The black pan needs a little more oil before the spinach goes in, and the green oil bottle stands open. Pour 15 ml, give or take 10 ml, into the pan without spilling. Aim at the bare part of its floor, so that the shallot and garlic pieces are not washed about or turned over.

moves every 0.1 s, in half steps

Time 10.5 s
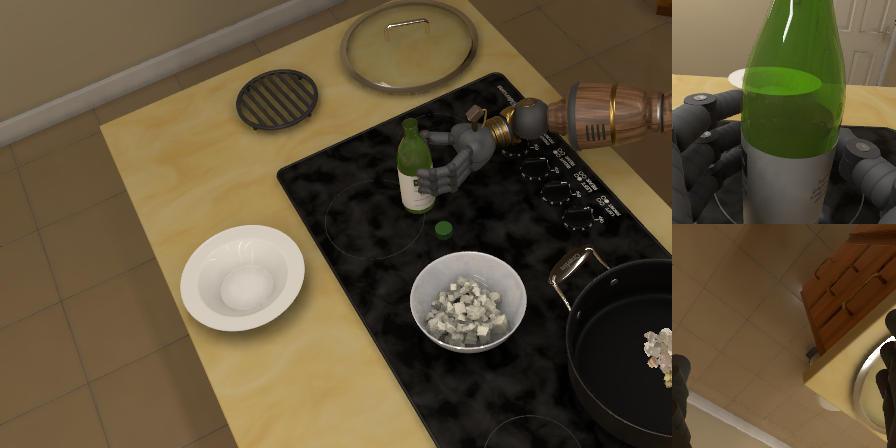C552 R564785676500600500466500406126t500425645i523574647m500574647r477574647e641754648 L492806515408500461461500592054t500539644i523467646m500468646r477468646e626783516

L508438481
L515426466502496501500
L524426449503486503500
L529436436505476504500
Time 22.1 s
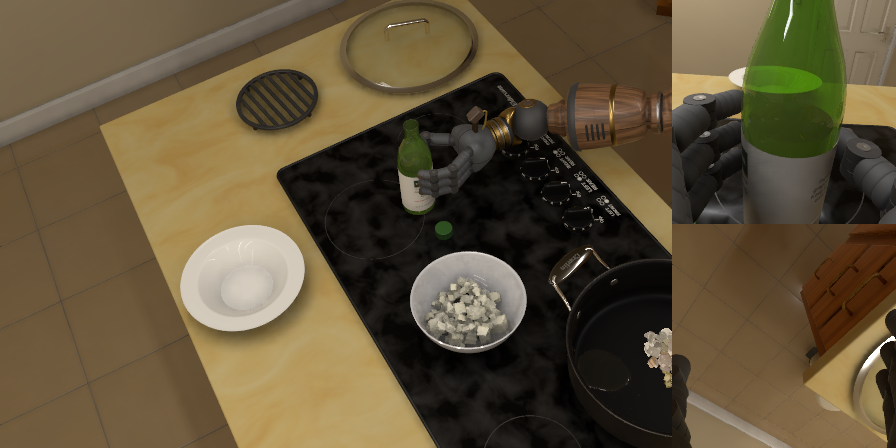C552 R565785676500600500466500406126t500425645i523574647m500574647r477574647e641754648 L493809515408500461461500592056t500541645i523467647m500467647r477467647e625783517

L506498502t500502500i500497500m500497500r500497500
L506498502t500503500i500496500m500496500r500496500
L507500501t500507500i500490500m500490500r500490500
L513500503t500517500i500483500m500483500r500483500
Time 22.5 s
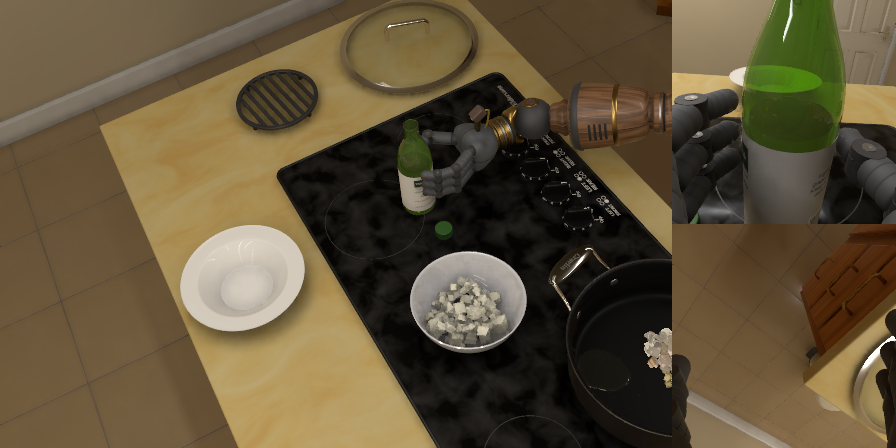C552 R565785676500600500466500406126t500425645i523574647m500574647r477574647e641754648 L494809516408500461461500592069t500546645i523459647m500459647r477459647e626784517

L522498508t500519500i500477500m500477500r500477500
L538496513t500517500i500481500m500481500r500481500
L551492516501502498500r500488499
L561484517502510494500
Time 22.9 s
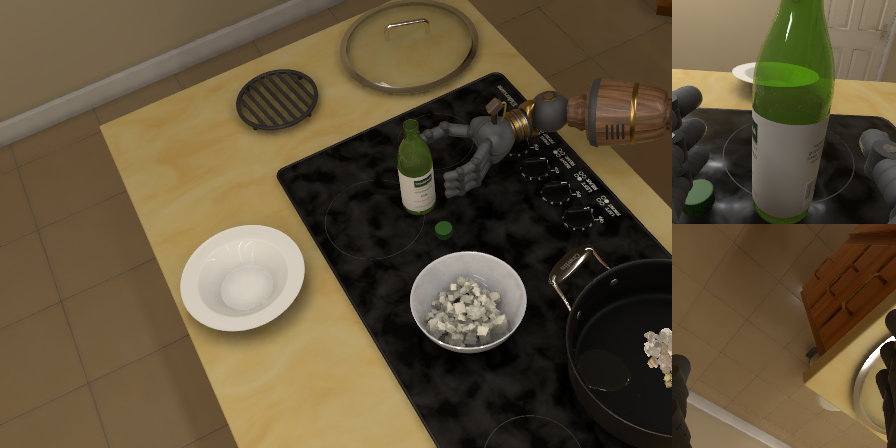C552 R565785676500600500466500406126t500425645i523574647m500574647r477574647e641754648 L503807519407502462462500593108t500563645i523438647m500438647r477438647e635788516

L568478512502518491500t500502500
L566474505503522490500
L556470502503524490500
L547468500502522491500
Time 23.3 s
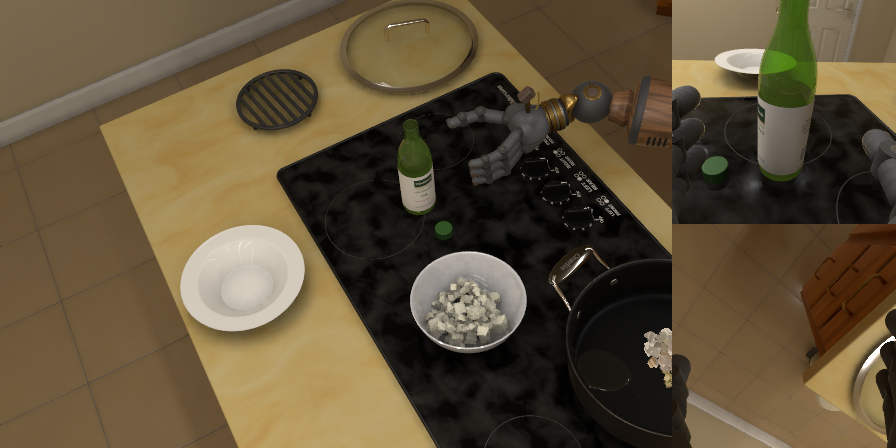C552 R565785676500600500466500406126t500425645i523574647m500574647r477574647e641754648 L517802521403510479479500598109t500565645i523437647m500437647r477437646e653794506

L539470496502516491500
L534472497502510494500
L528474497500506497500
L518482497
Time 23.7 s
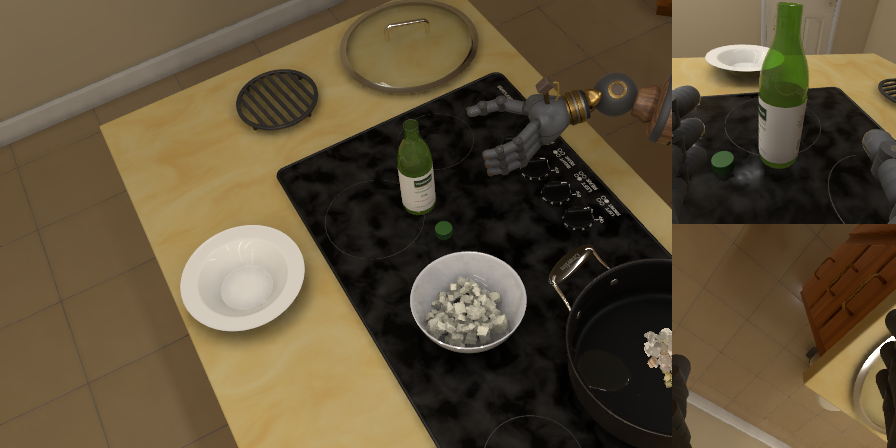C552 R565785676500600500466500406126t500425645i523574647m500574647r477574647e641754648 L524796520402514486486500599110t500565645i523437647m500437647r477437646e660795498

hold
hold
hold
hold
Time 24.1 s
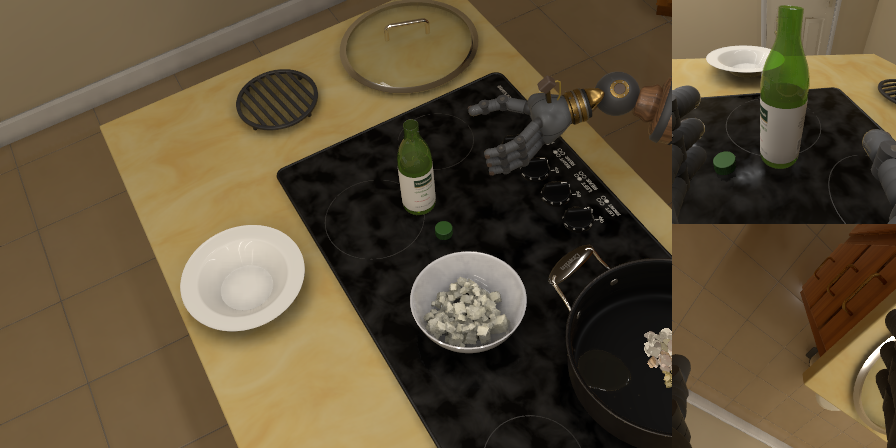C552 R565785676500600500466500406126t500425645i523574647m500574647r477574647e641754648 L524796520402514486486500599110t500565645i523437647m500437647r477437646e661795498

hold
hold
hold
hold
